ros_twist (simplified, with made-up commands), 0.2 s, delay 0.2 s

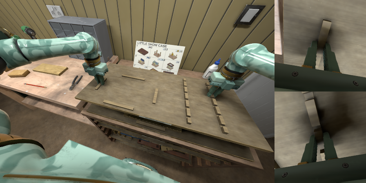R 548 -270 138, -8 0 -100, 1 -100 0, 15. L 449 340 147, -8 -1 -100, 1 -100 1, 15. Base. Head 17 50. Camera 144 23 524, 61 19 -77, 29 -96 0

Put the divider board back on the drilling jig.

right_twist: {linear: {x: 0.003, y: -0.050, z: -0.044}, angular: {x: 0.00, y: 0.15, z: -0.01}}
right_gripper: {position: 0.000}
left_twist: {linear: {x: 0.008, y: -0.055, z: -0.023}, angular: {x: 0.00, y: 0.15, z: -0.01}}
left_gripper: {position: 0.000}
cmd_vel: {linear: {x: 0.000, y: 0.000}, angular: {z: 0.00}}
head: {pan: 0.00, tilt: 0.00}
